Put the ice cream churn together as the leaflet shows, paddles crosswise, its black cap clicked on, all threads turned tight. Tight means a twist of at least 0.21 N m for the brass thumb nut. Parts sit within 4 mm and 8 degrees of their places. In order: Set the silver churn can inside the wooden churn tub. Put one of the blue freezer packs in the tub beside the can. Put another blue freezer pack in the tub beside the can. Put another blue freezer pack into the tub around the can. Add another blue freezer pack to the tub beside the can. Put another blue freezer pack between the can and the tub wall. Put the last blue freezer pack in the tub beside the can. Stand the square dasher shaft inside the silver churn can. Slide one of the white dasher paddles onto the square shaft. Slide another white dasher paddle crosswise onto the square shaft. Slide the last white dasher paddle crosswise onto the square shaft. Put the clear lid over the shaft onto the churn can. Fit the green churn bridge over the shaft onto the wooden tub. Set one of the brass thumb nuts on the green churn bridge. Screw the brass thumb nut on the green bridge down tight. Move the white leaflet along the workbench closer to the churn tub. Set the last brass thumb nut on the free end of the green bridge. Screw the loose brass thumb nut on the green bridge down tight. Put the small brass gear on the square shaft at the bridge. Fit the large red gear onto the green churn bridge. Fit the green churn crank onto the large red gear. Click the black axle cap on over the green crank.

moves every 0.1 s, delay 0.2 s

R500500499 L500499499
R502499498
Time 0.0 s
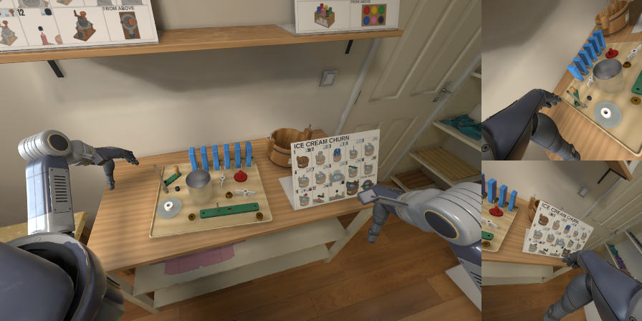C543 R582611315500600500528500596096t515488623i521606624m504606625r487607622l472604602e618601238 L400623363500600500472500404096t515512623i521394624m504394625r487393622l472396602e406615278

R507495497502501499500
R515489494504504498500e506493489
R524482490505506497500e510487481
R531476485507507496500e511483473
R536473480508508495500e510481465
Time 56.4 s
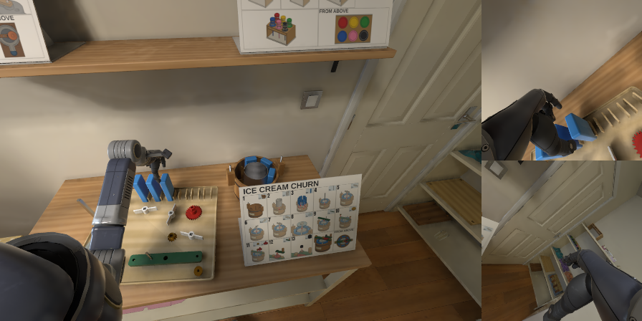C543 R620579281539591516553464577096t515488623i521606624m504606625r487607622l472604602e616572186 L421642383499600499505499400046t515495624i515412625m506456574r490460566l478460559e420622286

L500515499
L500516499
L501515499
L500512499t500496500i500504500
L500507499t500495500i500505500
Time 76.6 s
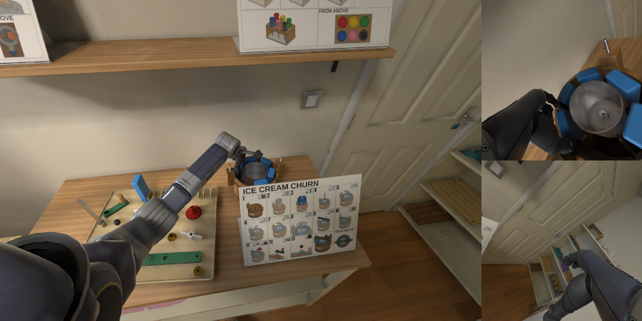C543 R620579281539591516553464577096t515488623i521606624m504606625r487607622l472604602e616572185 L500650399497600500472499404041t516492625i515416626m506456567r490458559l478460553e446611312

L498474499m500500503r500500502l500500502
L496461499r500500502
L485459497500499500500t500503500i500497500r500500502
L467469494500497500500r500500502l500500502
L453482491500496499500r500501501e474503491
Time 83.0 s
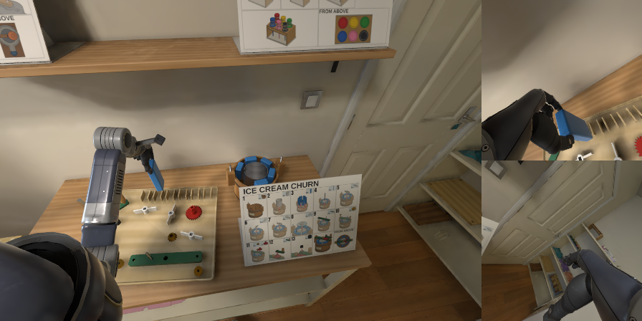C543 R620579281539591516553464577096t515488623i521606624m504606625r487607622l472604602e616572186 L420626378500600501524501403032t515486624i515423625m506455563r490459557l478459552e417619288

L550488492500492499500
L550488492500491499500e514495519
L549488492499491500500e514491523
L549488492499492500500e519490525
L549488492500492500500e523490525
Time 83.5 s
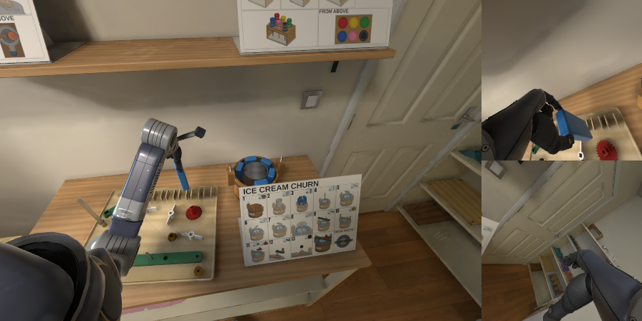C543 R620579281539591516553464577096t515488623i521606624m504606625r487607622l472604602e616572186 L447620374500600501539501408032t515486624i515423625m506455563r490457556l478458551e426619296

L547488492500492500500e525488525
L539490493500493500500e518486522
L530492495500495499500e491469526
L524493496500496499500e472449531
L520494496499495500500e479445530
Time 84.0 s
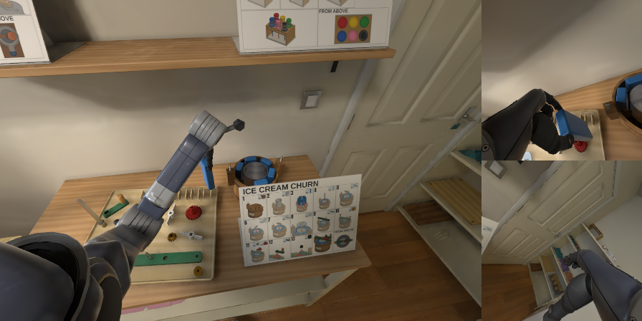C543 R620579281539591516553464577096t515488623i521606624m504606625r487607622l472604602e616572186 L472615370500600501552501415032t515486624i515423625m506455563r490457556l478458551e437613308

L530493497499494500500e500445531
L542490500499492499500e521445531
L546488510499491499500e534449526
L544490519500492499500e542454520
L535497526500493499500e539466512
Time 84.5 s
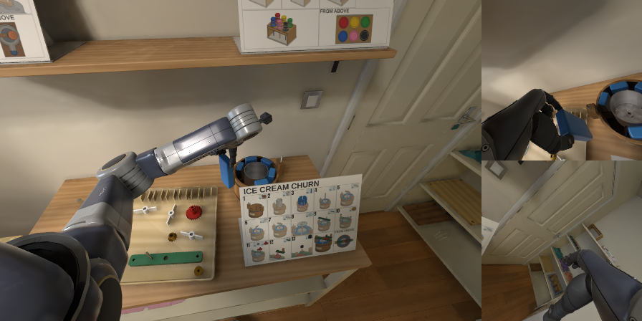C543 R620579281539591516553464577096t515488623i521606624m504606625r487607622l472604602e616572185 L491611370500600500562500422032t515486624i515423625m506455563r490457556l478458551e434584325

L524504528501494499500e534485505
L511511518e520500501
L501515505e507506500
L497511500
L498505499
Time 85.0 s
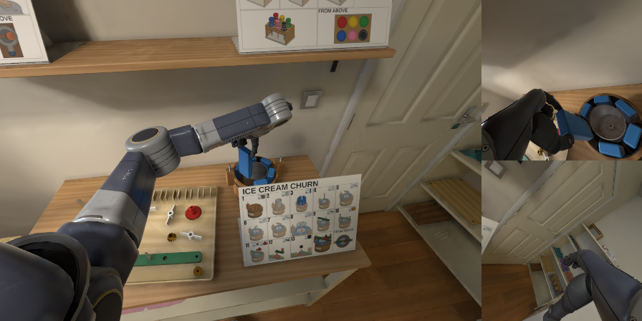C543 R619579281539591516553464577096t515488623i521606624m504606625r487607622l472604602e615572185 L505613382500600500570500429032t515486624i515423625m506455563r490457556l478458551e452570331

hold
hold
hold
hold
hold
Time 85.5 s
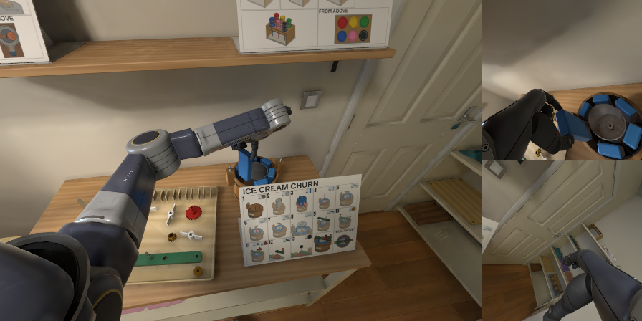C543 R620579281539591516553464577096t515488623i521606624m504606625r487607622l472604602e615572185 L505616382500600501570500428032t515486624i515423625m506455563r490457556l478458551e452572331

hold
L497499498
L496499498
L497498499
hold
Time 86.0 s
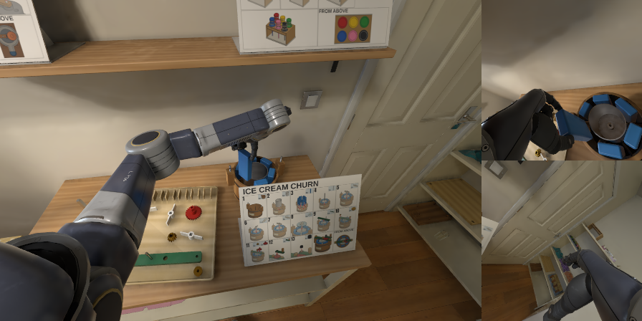C543 R620579281539591516553464577096t515488623i521606624m504606625r487607622l472604602e615572185 L505616382500600501570500428032t515486624i515423625m506455563r490457556l478458551e452572331

hold
hold
L499505500499498500500
L499510501499497500500
L500512500500498500500
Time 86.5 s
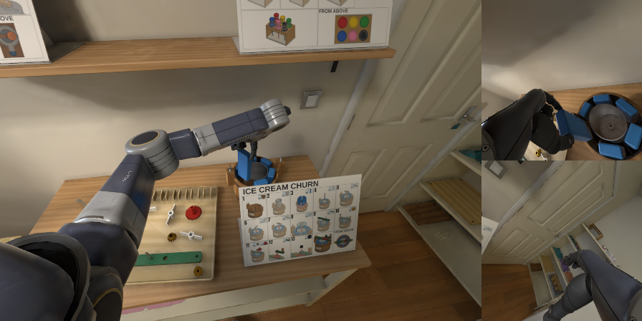C543 R620579281539591516553464577096t515488623i521606624m504606625r487607622l472604602e615572185 L505616382500600500570500429032t515486624i515423625m506455563r490457556l478458551e451572331

L499511499
L499511499
L498513499
L499519499
L498525499e502510498
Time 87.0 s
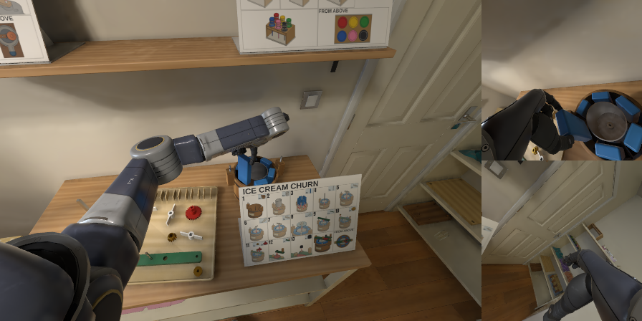C543 R620579281539591516553464577096t515488623i521606624m504606625r487607622l472604602e615572185 L505623382500600500572500430032t515486624i515423625m506455563r490457556l478458551e453575330

L498529499e501512497
L498531499e501514496
L499531498e504514496
L499530498e504513496
L499525499
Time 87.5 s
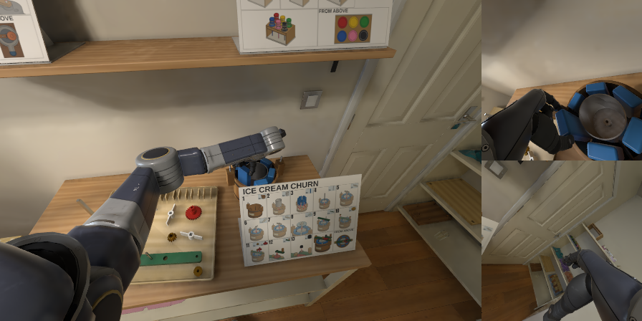C543 R620579281539591516553464577096t515488623i521606624m504606625r487607622l472604602e615572185 L505639382500600500572500431032t515486624i515423625m506455563r490457556l478458551e453582329

L498520499
L498513499
L499508499t502483498i502517497
Lt500494499i500506499
L499499498t500501500i500499500
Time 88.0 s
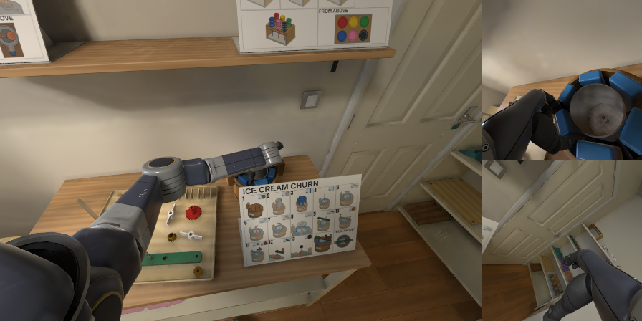C543 R620579281539591516553464577096t515488623i521606624m504606625r487607622l472604602e615572185 L505650382500600500572500431032t515486624i515423625m506455563r490457556l478458551e455588327

Lt500502500i500498500
Lt500503500i500497500
Lt500504500i500497500
Lt500505500i500494500m500501505r500502504l500502504
Lt500502500i500496500m500502507r500501503l500501503
Lm500501508r500502507l501502506
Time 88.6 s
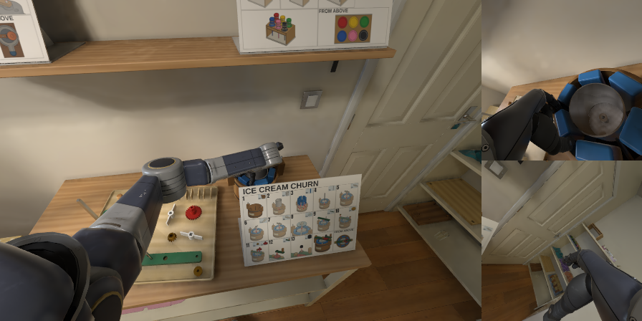C543 R620579281539591516553464577096t515488623i521606624m504606625r487607622l472604602e616572185 L505651382500600500572500431037t515490624i515419625m506455563r490457556l478458551e455588327

L499496500m500500506r500500504l500500503
L499489500m500499504r500500504l500500503
L498479499r500500502l500500502
L497466499r500500502
L491460497500499500500t500494500i500506500m500500501r500501502l501501502e490481506
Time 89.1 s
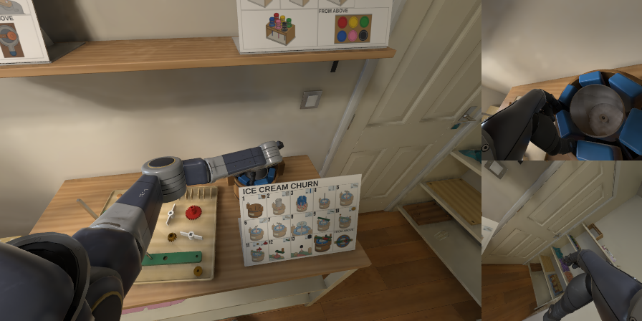C543 R620579281539591516553464577096t515488623i521606624m504606625r487607622l472604602e616572185 L505649382500600500572500430041t515492624i515415625m506457573r490459563l478460557e455588327

L475463493500496500500t500489500i500512500r500501502
L461473490500494500500t500489500i500512500
L453485488499492500500t500490500i500512500
L449494487499492500500t500491500i500506500e460503491
L448498487500492500500t500501500e458502488
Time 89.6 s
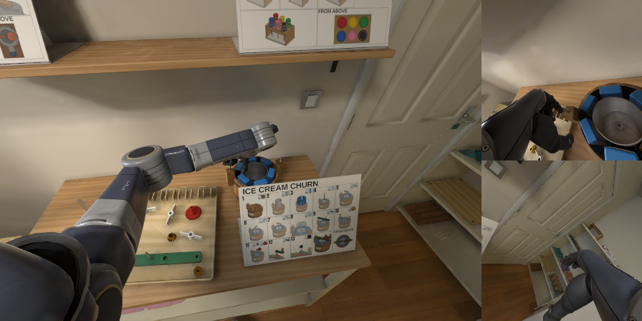C543 R620580281539591516553464577096t515488623i521606624m504606625r487607622l472604602e615572185 L495631380500600500575500434027t515483624i515425626m506456574r490460566l479461559e444581329

L449500487500492500500t501489498i502514497m500500498r500500498l500500499e461502486
L449500487499492500500t500499500i500502500m499500500r499500500l500500501
L449499487499491500500t501486497i501512497m500500499r500500499l500500499
L449499487500491501500t500502501i499494501m500500501r500500501l500500501e464493481
L449499487500492501500e463478482
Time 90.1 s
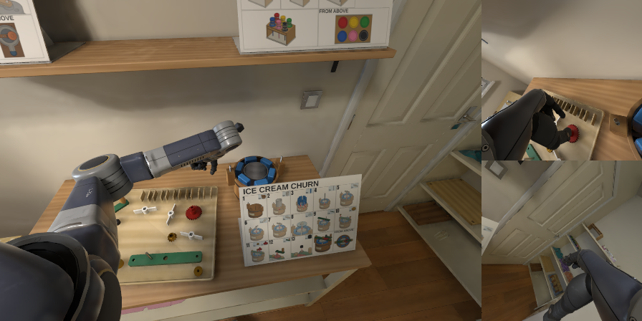C543 R620579281539591516553464577096t515488623i521606624m504606625r487607622l472604602e616572185 L467629373501600500585499447009t515472624i516439624m506456573r490460565l479461559e421583321

L449499486500492500500e465479479
L449499486500492500500e468491474
L449499487500492500500e472497472
L450499487499492500500e474498471
L450499486499492500500e477497471
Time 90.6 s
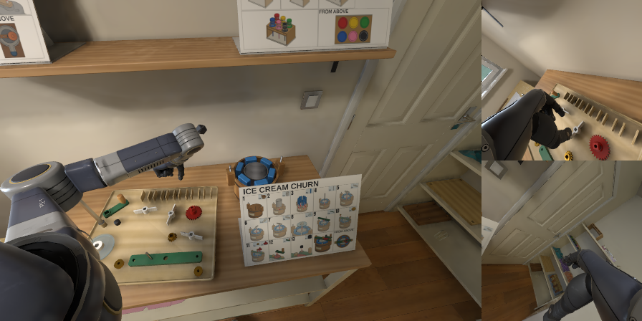C543 R620579281539591516553464577096t515488623i521606624m504606625r487607622l472604602e616572186 L439629366500600500592500461014t515474625i515433625m506456574r490460566l478461560e401577308

L450499487500492500500e479497470
L449499487500492501500e482496471
L449499487500491501500e484497471
L450499487500491500500e486498471
L450499487500492500500e488497472
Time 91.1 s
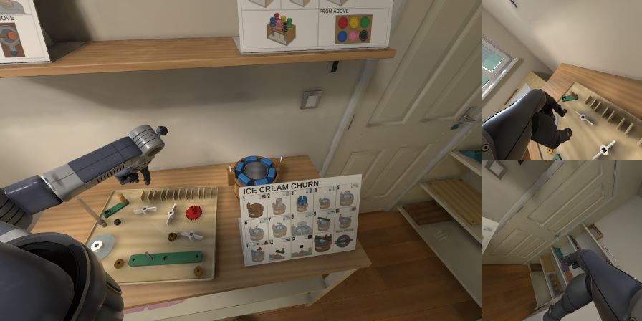C543 R620579281539591516553464577096t515488623i521606624m504606625r487607622l472604602e616572186 L411629359500600500597500476014t515474625i515433625m506456574r490460566l478461560e389575291

L449499486500492501500e490496474
L450499486501492501500e492497476
L450499487501492500500e494497480
L451499487500492500500e495497482
L454500487500492500500
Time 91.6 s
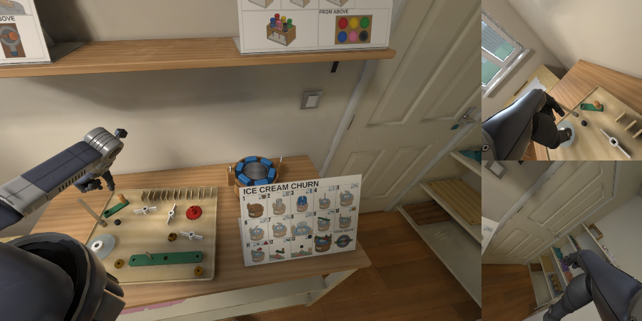C543 R620579281539591516553464577096t515488623i521606624m504606625r487607622l472604602e616572186 L383629352500600500600500492014t515474625i515433625m506456574r490460566l478461560e383574276

L462503489500494501500
L477508493500496501500e501510495
L490510496e502511499
Le501505500
hold
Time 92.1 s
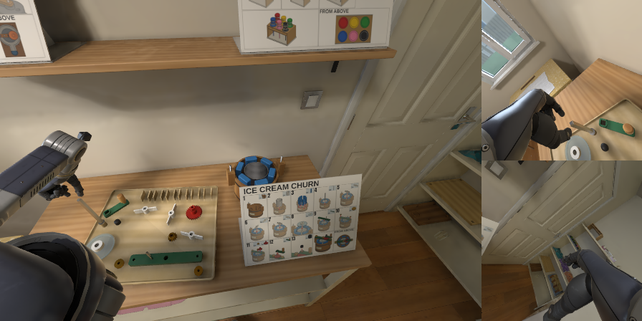C543 R620579281539591516553464577096t515488623i521606624m504606625r487607622l472604602e617572186 L361630347500600500600500504014t515474625i515433625m506456574r490460566l478461560e381575270

L501499499
hold
hold
hold
L502499499
hold
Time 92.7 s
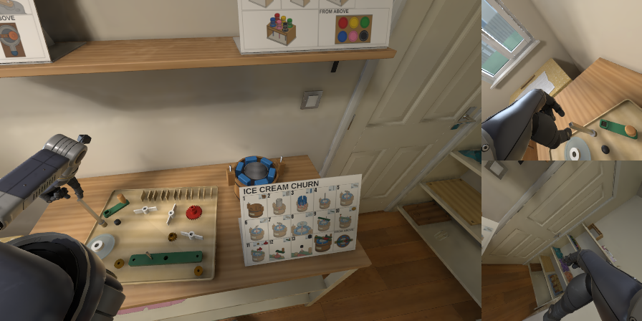C543 R620579281539591516553464577096t515488623i521606624m504606625r487607622l472604602e616572186 L360632347500600500600500504014t515474625i515433625m506456574r490460566l478461560e382576269

hold
hold
L502505499
L503511500501499500500
L502514500
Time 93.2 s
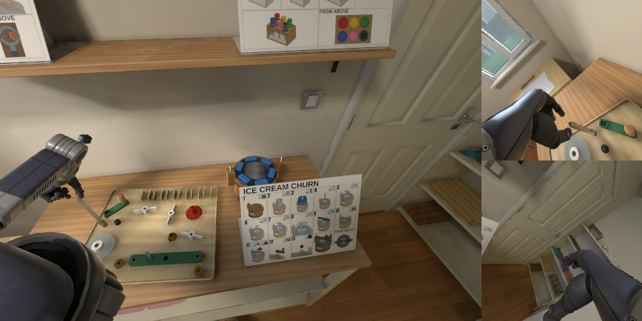C543 R620579281539591516553464577096t515488623i521606624m504606625r487607622l472604602e616572186 L361632347500600500600500504014t515474625i515433625m506456574r490460566l478461560e382576270

L500515499
L500516498e501504500
L500516499
L500513499
L501511499t500494500i500504500
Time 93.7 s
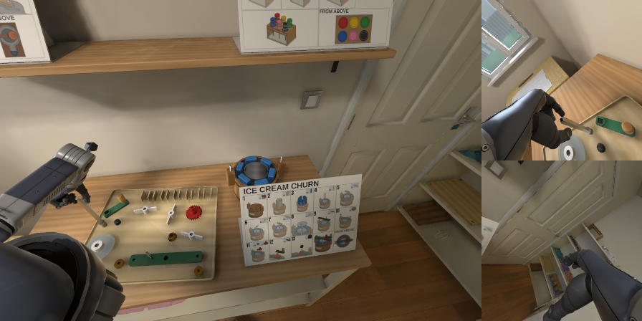C543 R620579281539591516553464577096t515488623i521606624m504606625r487607622l472604602e616572186 L362641347500600500600500505014t515474625i515433625m506456574r490460566l478461560e383580270

L500506498t500493500
Li500505500
Lt500494500i500505500
Lt499495500i500505500
L500500499t499495500i500505500
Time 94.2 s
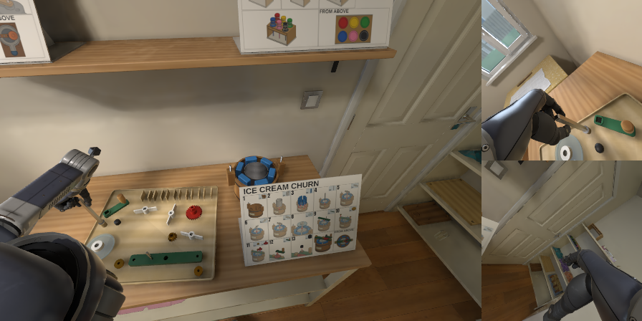C543 R620579281539591516553464577096t515488623i521606624m504606625r487607622l472604602e616572186 L362645347500600500600500505005t515467625i516437625m506456574r490460566l478461560e383582270

Lt500495500i501505500
Lt501494498i501505498l500500499
Lt502485494i503515494m500500498r500500497l501500498
Lt503476489i504523489m500500497l501500497
Lt503474488i504525488m500500497r500500497
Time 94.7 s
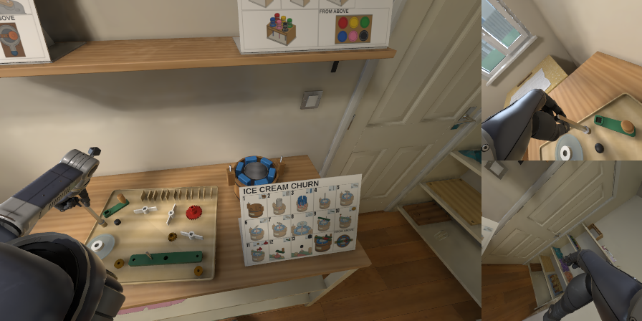C543 R620579281539591516553464577096t515488623i521606624m504606625r487607622l472604602e616572186 L362645347500600500600500505000t515463625i516442626m506456574r490460566l478461560e383582270

Li504525488m500500497r500500497l501500497
Lm500500497r500500497
L501497499t504475489m500500497r500500497l501499498
L501490499m500500497r500500497l500500498
L501481499
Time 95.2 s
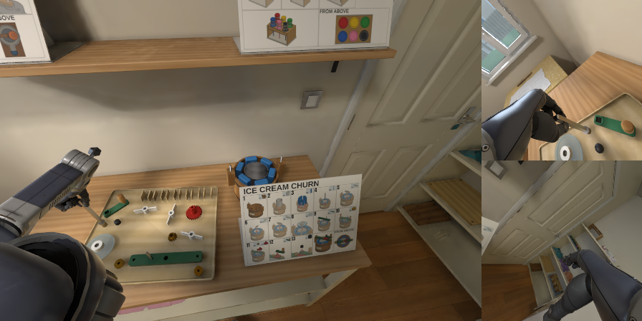C543 R620579281539591516553464577096t515488623i521606624m504606625r487607622l472604602e617572186 L362645347500600500600500505000t514461624i516443625m506456569r490460561l479461555e383582270

L506471501500501499500m500500497r500499497l500500498
L514463504500503499500e496481503
L528467510500507500500t505475488m500500497
L540477516500510500500r499499499l500499499
L547485519500512500500
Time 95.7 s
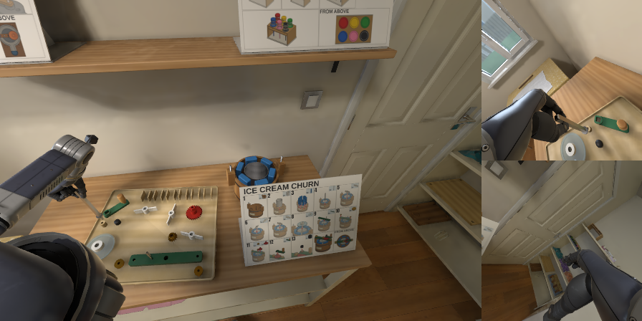C543 R620579281539591516553464577096t515488623i521606624m504606625r487607622l472604602e617572186 L366632349500600501600500502000t514461624i516443625m506456565r490459557l479460552e382577271

L548489519500512500500t505475489m500499499r500499499l500499499e505495522
L548491519500512500500e507494525
L548491519500512500500e509495527
L547490518500512500500r499498499l500499499e510495527
L547490518500512500500
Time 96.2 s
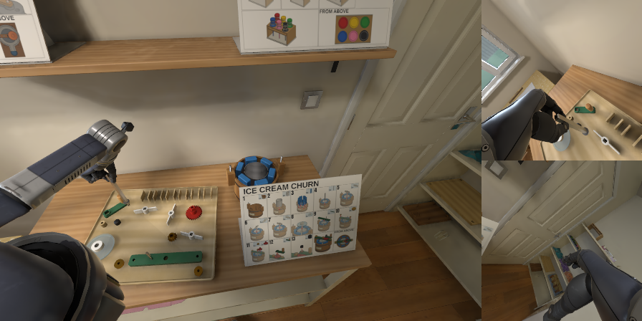C543 R620579281539591516553464577096t515488623i521606624m504606625r487607622l472604602e616572186 L392625360500600500598500479000t515461624i516443625m506455563r490458556l478459551e384574281

L548490519500512499500
L549491519500512499500
L548491519500512500500e519495530
L547490519500512500500e521492530
L547490519501512500500e523493529
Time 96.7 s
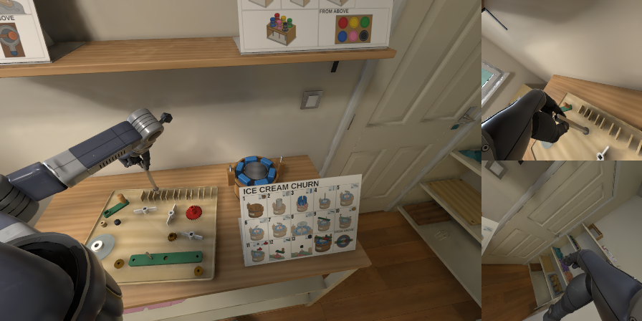C543 R620579281539591516553464577096t515488623i521606624m504606625r487607622l472604602e616572186 L419620371500600500590500457000t515461624i516443625m506455563r489457555l478458550e392572297

L548490519501512500500e526494529
L548491519500512499500e527494527
L547491519500512499500e528494525
L547490519500512500500e529494523
L547490518501512500500e533494523
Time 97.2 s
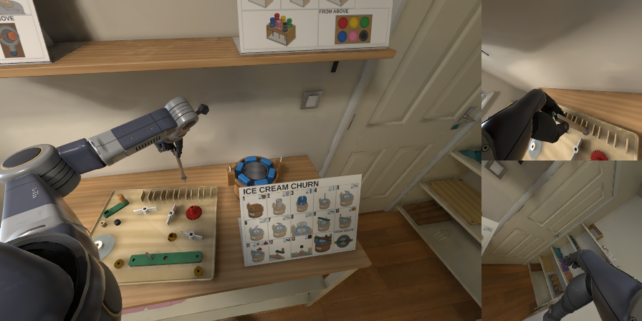C543 R620579281539591516553464577096t515488623i521606624m504606625r487607622l472604602e616572185 L445615382500600500578499438000t515461624i516443625m506455563r489457555l478458550e405569313

L547490519501512500500e534493521
L547491519501512500500e534494518
L548491518500512499500e535493516
L547490518500512499500
L547490518501512500500
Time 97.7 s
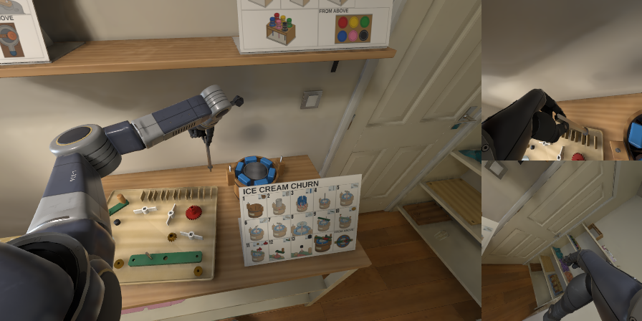C543 R620579281539591516553464577096t515488623i521606624m504606625r487607622l472604602e616572185 L472611393500600500562500421000t515461624i516443625m506455563r489457555l478458550e423565325

L548490517501512500500
L549490511501513500500
L549491503501513500500e534494504
L546495490501513499500e525496503
L541503480501513499500e515501501
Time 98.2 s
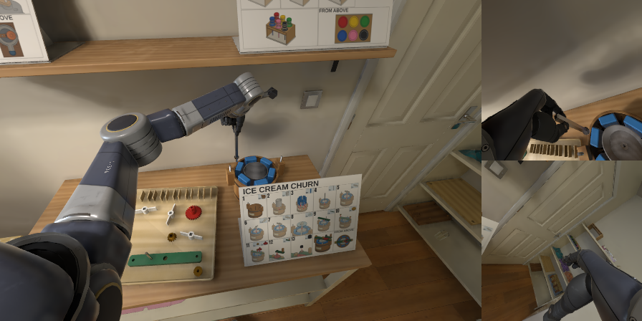C543 R620579281539591516553464577096t515488623i521606624m504606625r487607622l472604602e616572185 L499606402500600499541500409000t515461624i516443625m506455563r489457555l478458550e444562331

L529522481501509500500
L516539487500505500500
L506546494500503499500
L500544498t506475489e500521498
L498533499
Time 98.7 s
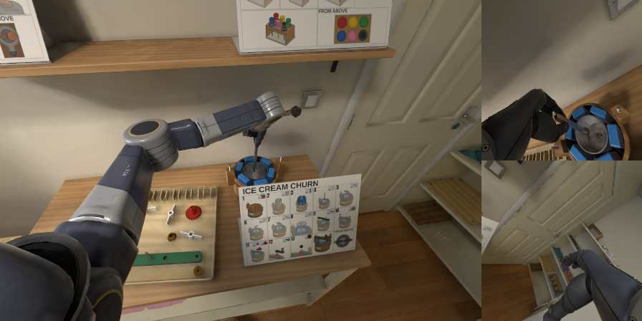C543 R620579281539591516553464577096t515488623i521606624m504606625r487607622l472604602e615572186 L516617395500600500525500403000t515461624i516443625m506455563r489457555l478458550e453566332

L498521499
L499510499
L499503498
hold
L498499499
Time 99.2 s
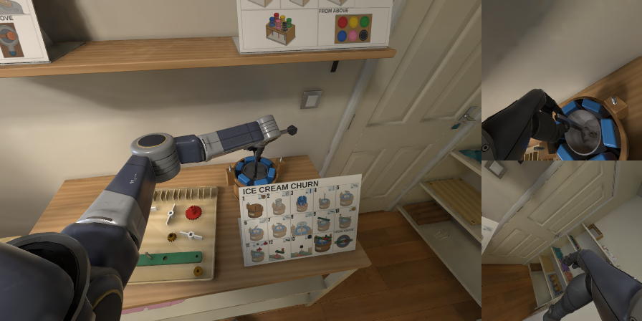C543 R620579281539591516553464577096t515488623i521606624m504606625r487607622l472604602e615572185 L517631395500600500524500403000t517461624i516443625m506455563r489457555l478458550e453574331

hold
hold
hold
hold
L498499499
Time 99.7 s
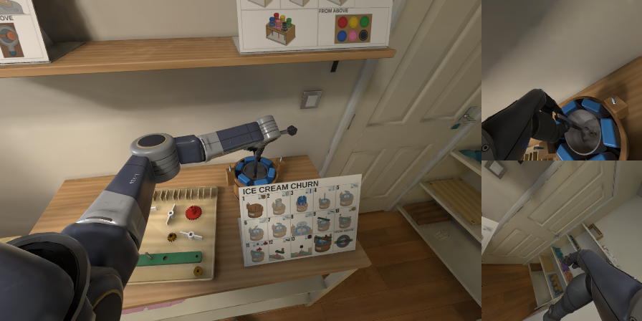C543 R620579281539591516553464577096t515488623i521606624m504606625r487607622l472604602e615572185 L517631395500600500524500403000t517461624i516443625m506455563r489457555l478458550e453574330

L497498499
Lt503475489
hold
hold
L500502498500501500500
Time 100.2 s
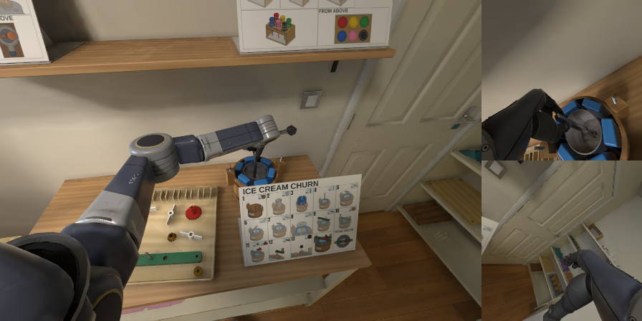C543 R620579281539591516553464577096t515488623i521606624m504606625r487607622l472604602e615572185 L516631395500600500524500403000t517461624i516443625m506455563r489457555l478458550e452574331

L500505497501502500500
L500507497501502500500
L499507497501502500500
L499507496501503500500
L499506497
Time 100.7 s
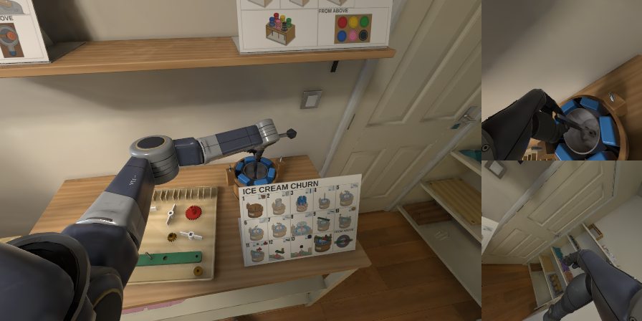C543 R620579281539591516553464577096t515488623i521606624m504606625r487607622l472604602e615572185 L517634394500600501522501402000t517461624i516443625m506455563r489457555l478458550e452575330

L499503498501501500500
hold
hold
L499499499t502475489i505525488
L500500499
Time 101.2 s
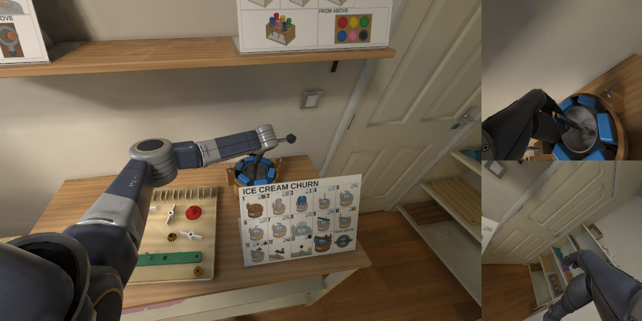C543 R620579281539591516553464577096t515488623i521606624m504606625r487607622l472604602e615572185 L517636393500600503519503402000t517461624i516443625m506455563r489457555l478458550e451577330

L500502499
L499503499
L498503499
L499502500
hold
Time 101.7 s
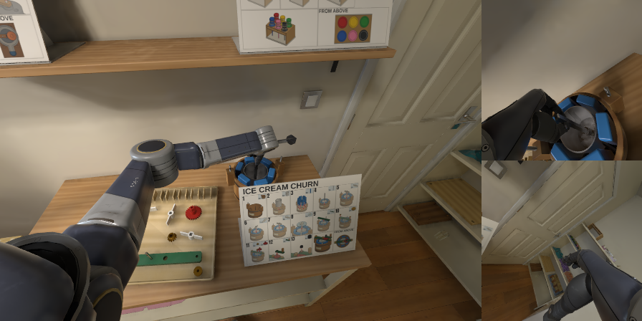C543 R620579281539591516553464577096t515488623i521606624m504606625r487607622l472604602e615572185 L517638393500600503519503402000t516461624i516443625m506455563r489457555l478458550e451578330

L499499499
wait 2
L498504499
L498509498
L498510498e501503499
L499508499t502481493i504520492e501501499
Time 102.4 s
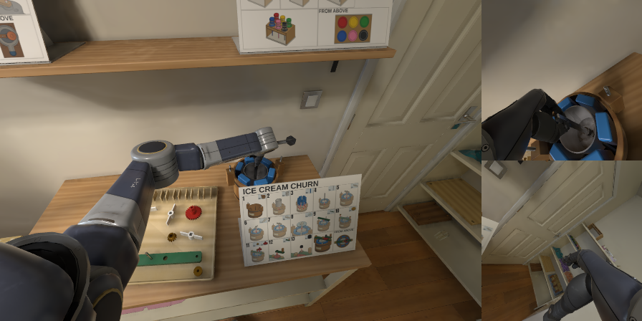C543 R620579281539591516553464577096t515488623i521606624m504606625r487607622l472604602e615572185 L517639393500600503519503402000t516461624i516443625m506455563r489457555l478458550e451579330

Lt500493498i501507498
Lt500501500i498499500
Lt502503500i494497500
Lt502503500i498497500
Lt501504500i498496500
